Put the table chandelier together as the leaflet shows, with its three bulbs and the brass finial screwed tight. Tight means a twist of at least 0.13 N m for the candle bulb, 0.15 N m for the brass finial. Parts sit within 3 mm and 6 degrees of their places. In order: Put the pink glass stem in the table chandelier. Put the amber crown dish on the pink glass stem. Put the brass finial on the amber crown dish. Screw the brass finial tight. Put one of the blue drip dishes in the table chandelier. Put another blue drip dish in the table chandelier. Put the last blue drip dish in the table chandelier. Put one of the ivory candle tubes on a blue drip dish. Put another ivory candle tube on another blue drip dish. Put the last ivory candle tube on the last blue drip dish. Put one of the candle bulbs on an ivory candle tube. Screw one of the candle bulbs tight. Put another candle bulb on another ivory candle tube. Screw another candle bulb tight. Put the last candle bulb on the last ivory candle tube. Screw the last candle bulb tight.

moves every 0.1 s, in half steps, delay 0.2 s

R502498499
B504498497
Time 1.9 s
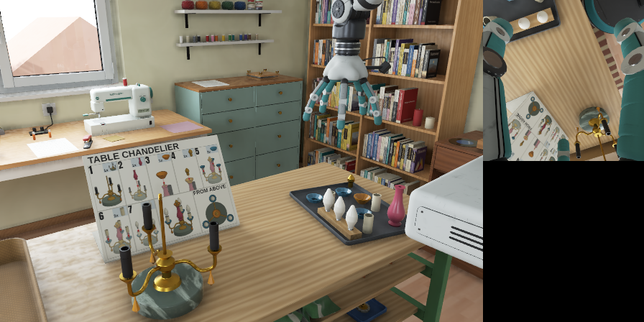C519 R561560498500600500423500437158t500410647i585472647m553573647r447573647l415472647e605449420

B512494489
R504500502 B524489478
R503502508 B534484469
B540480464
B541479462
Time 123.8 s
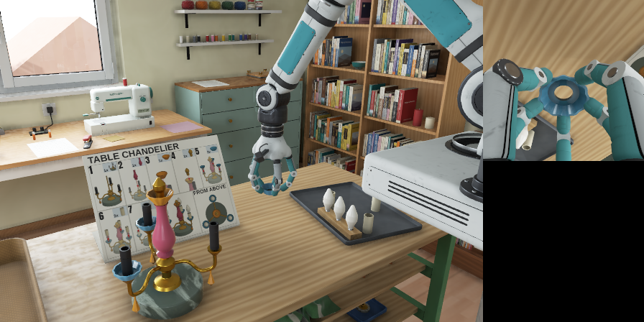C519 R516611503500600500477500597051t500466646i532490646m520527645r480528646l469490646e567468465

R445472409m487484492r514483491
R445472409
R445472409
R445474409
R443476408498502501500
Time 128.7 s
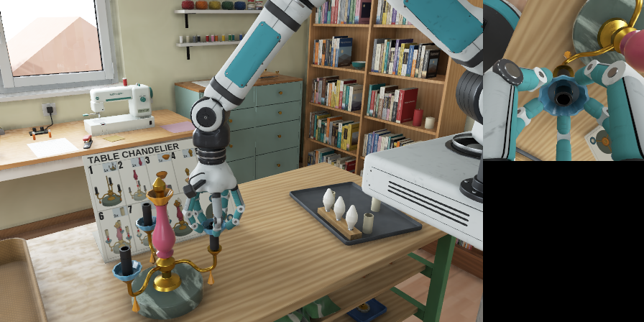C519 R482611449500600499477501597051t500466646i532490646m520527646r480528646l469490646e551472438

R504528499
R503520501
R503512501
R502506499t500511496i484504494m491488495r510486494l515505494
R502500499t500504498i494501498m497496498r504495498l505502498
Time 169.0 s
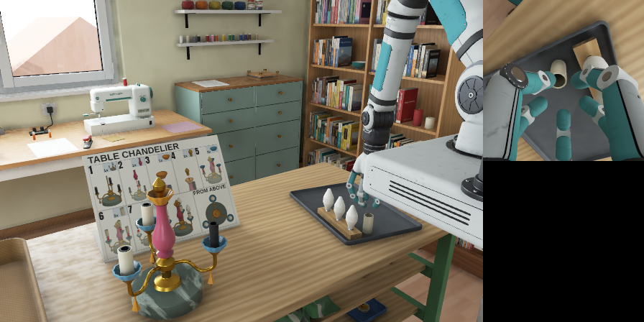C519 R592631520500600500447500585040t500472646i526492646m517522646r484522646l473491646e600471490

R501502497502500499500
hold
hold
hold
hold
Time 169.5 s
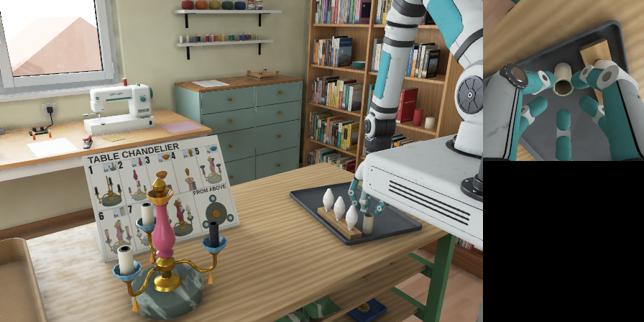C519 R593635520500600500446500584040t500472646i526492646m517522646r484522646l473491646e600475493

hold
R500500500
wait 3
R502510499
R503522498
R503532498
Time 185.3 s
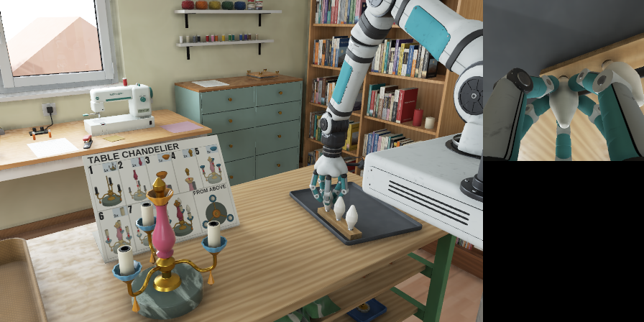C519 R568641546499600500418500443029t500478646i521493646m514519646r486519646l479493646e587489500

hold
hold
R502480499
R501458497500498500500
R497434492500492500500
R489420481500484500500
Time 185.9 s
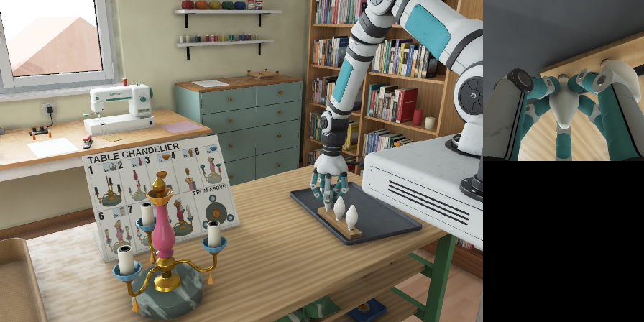C519 R568638546500600500418500443028t500479646i521493646m514518646r487518646l480493646e587488499

R477416462500476500500
R462422444500470500500
R452432429500466500500
R447442422500464500500
R444454417498464501500
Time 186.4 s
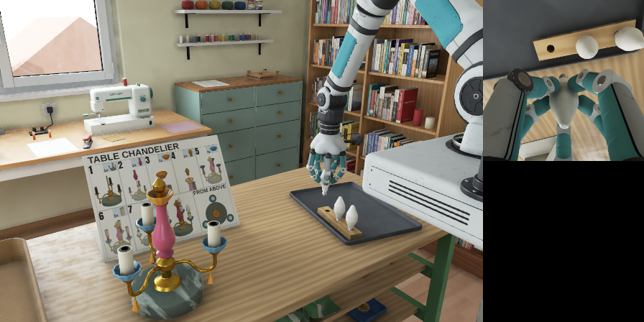C519 R562618537500600501431500427028t500479646i521493646m514518646r487518646l480493646e587473487

R443462416497466499500
R442466414497466499500
R440466412498464501500
R440468412499464503500
R443468413500466500500
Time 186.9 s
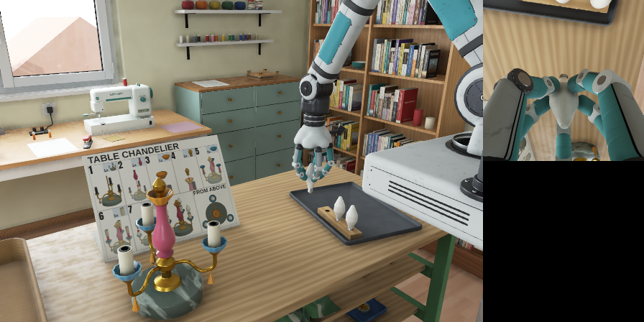C519 R546607515500600500458500409028t500479646i521493646m514518646r487518646l480493646e583462470

R442468414500466500500
R439468413498466501500
R438470416498466501500m487484489r511483489l519505489
R437468417498464501500
R433468420498464501500
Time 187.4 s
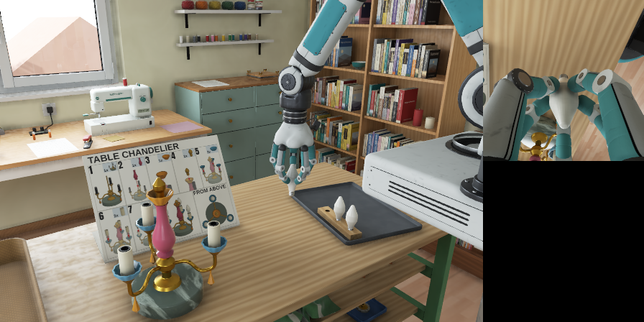C519 R529599492500600501489501401028t500479646i521493646m514518646r487518646l480493646e580456455

R428466423498466501500
R426468427498466501500
R424468428498466501500
R422468432498464501500
R419466434498464501500
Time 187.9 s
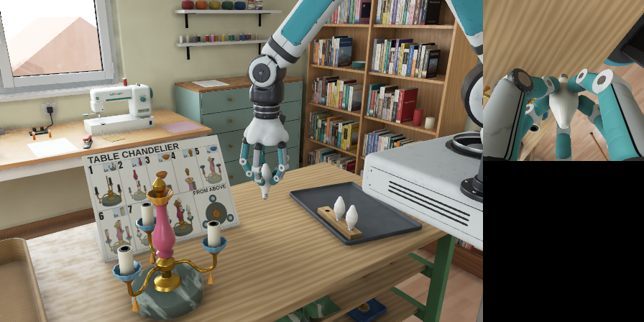C519 R510591471500600501522501402028t500479646i521493646m513518646r487518646l480493646e577455445

R418468437498466501500
R418468440498466501500
R415468442498466501500
R413468443500466500500
R413468443500466500500
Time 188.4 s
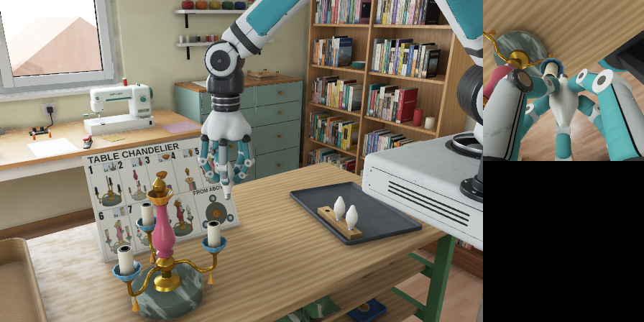C519 R487583454500600500552500415028t500479646i521493646m513518646r487518646l480493646e569458438

R415468442499464503500
R415470442499464503500
R413474443498466501500
R412484441500466500500
R412498441501466502500
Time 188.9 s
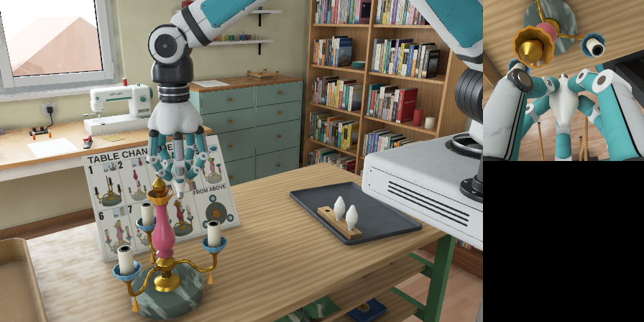C519 R463575439500600500577500436028t500479646i521493646m513518646r487518646l480493646e557466433

R420526446499466503500
R431550452498464501500t500514492i482505489m488484489
R454566468498464501500
R476570482499466503500
R492558496499474503500
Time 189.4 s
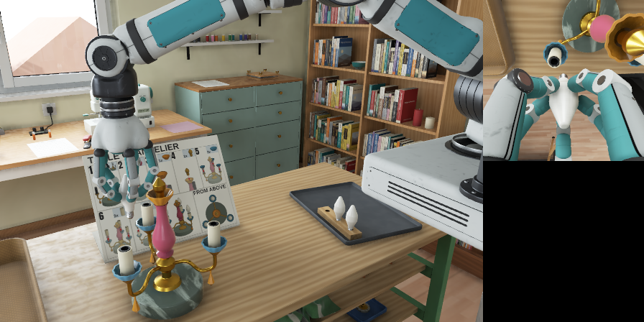C519 R442581425501600500593499464028t500479646i520493646m513518646r487518646l480493646e540484427

R500540500499482503500
R504520499501490502500
hold
hold
hold
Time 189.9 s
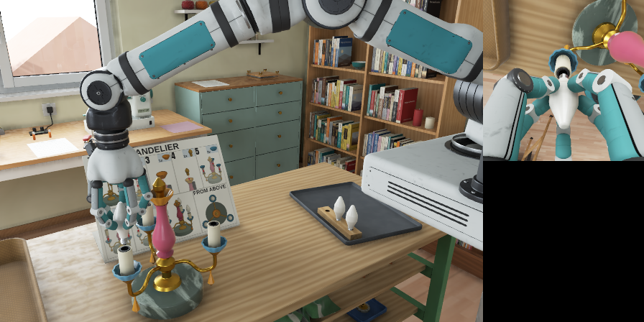C519 R439593423500600500598500482028t500479646i520493645m513518646r487518646l480493646e535493426

R503498501
R503502498
R505506497
R505508497
R504508499
R503508501
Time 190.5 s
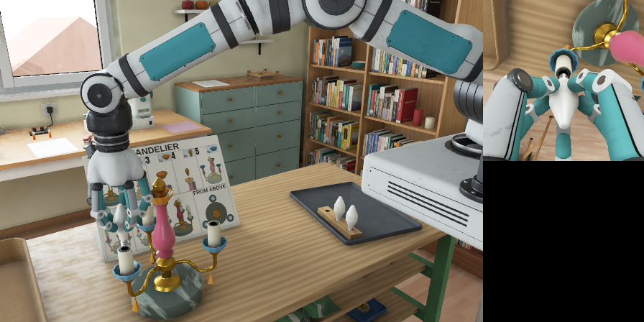C519 R439594423500600500598500482028t500479646i520493645m513518646r487518646l480493646e535493426

R503508501
R502508499
R500506500
R501504502
Rt500516492i481505490m487484489
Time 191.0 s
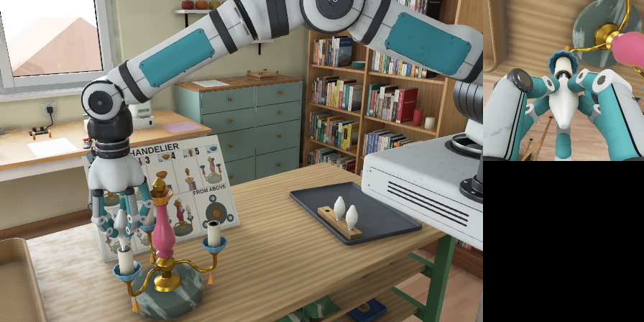C519 R439597423500600500598500482028t500479646i520493645m513518646r487518646l480493646e534495426

hold
hold
R503500501498544501500t500514492i482505490m488485490r511484490
R503500501498588501500t500512493i485504492m490487492r509487492l515504492
R503500501500606500500t500511494i487503493m491489493r507488493l514504493
R502500499500608500500i488503494m492490494r507489494l513503494
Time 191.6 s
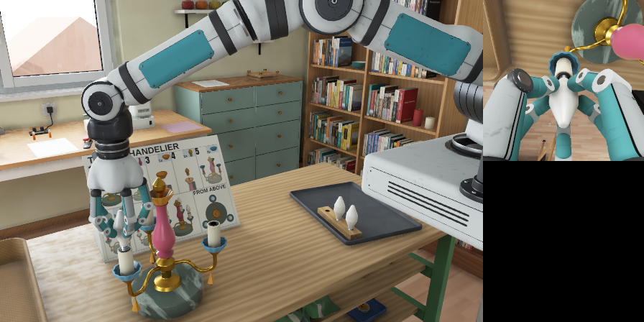C519 R439597423500600500592500461028t500479646i521493646m513518646r487518646l480493646e534495426

R502500499500608500500
R504500499500608500500i487504493m491489493l513503493
R504500499500608500500
R502500499500608500500
R502500499500608500500
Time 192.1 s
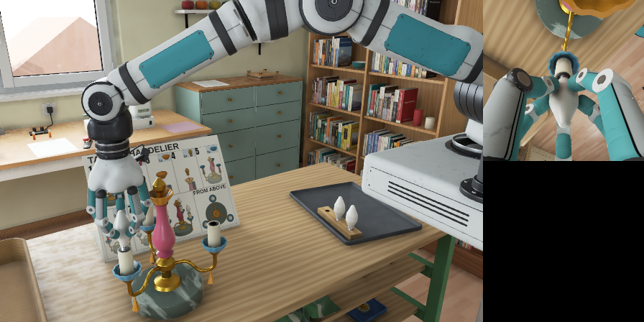C519 R439597423500600500518500402028t500478646i521492646m514518646r487518646l480493646e534495426

R502500499500608500500
R502500499500608500500t500512494i486504493m490489493r507488493l514503493
R502500499500608500500
R502500499500608500500
R502500499498608501500
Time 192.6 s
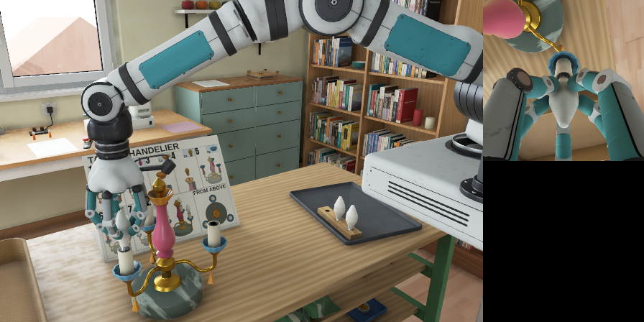C519 R439597423500600500428500431028t500478646i521492646m514518646r487518646l480493646e534496426

R502500499498608501500
R502500499500608500500
R502500499500608500500
R502500499500608500500
R502500499498608501500
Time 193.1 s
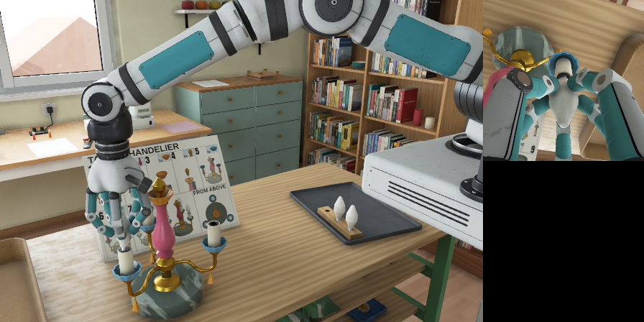C519 R439598423500600500403500523028t500478646i521492646m514517646r487518645l480492646e534496426

R502500499498608501500
R503500501500608500500
R502500499500608500500
R502500499500606500500
R503500501498606501500
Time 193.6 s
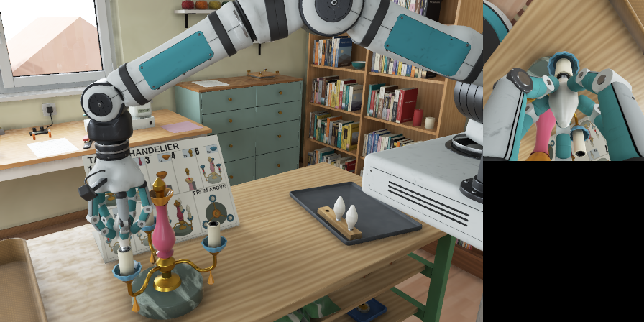C519 R439598423500600500466500594028t500478646i521492646m513518646r487518646l479492646e534496426

R503500501498608501500
R503500501500608500500
R502500499500608500500t500511494i488504494m492490494r506490494l513503493
R502500499500608500500t500505498i495502498m496496498r503495498l506501498
R503500501500608500500t500499500i500499500m500499500r500499500l500499500
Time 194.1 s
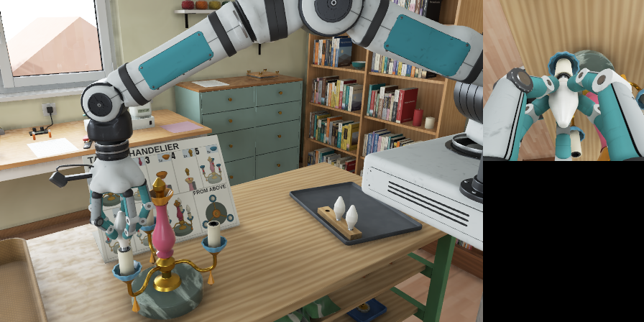C519 R439598423500600500560500580028t500478646i521492646m513518646r487518646l479492646e534496426

R503500501501580502500i500499500m501500500r500501500
R503500501501538502500t500499500i501500500l499500500
Rt500499500i501500500m500501500r500500499
Rt500498500i502500500m500502500r499501500l499499500
R504500499t500497500i503499500m501503500r498502500l497499500
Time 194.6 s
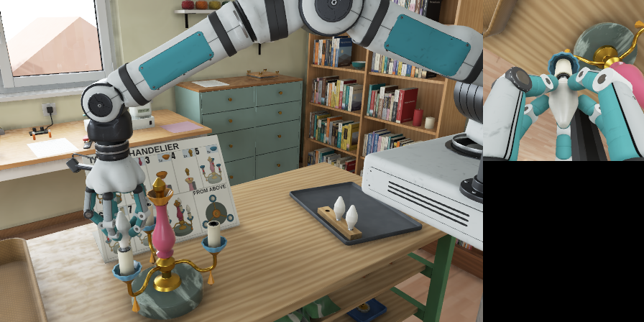C519 R439598423500600500597500526032t500476646i522492646m515519646r486520646l477492646e534496426

Rm502503499r497502500l497499499
Rm501501500r498501500
R503496498500480500500t500499500i502500500m501501500r499501500l498500500
R503496498500438500500t500499500
R502498499500406500500t500498500m501501501r500501501l499500501
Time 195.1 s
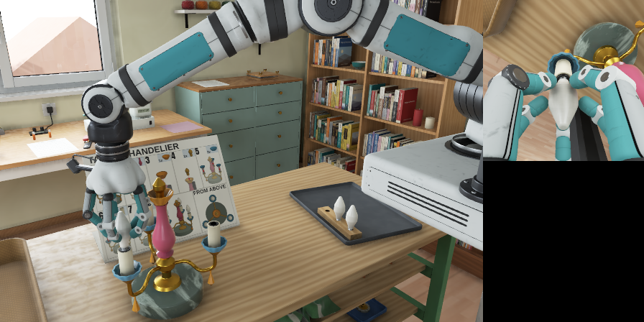C519 R439598423500600500596500527038t500473646i525491646m516522646r483522646l474491646e534496426

R503498501500394500500
R504498499500392500500i501500500
R504496499500392500500
R504496499500392500500
R503498501500394500500
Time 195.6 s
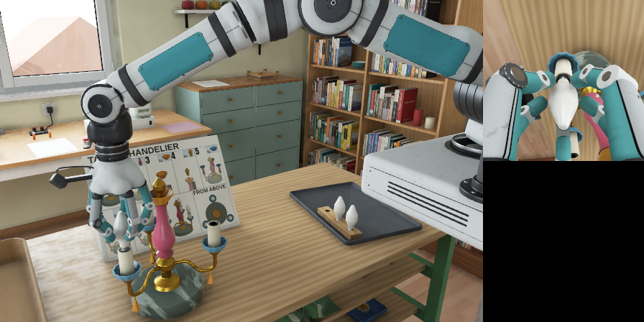C519 R439598423500600500541500591041t500471646i527491646m517523647r483523647l473491647e534496426

R503498501500394500500
R503498501500392500500
R503498498501392502500
R503498498501392502500
R504496499500392500500
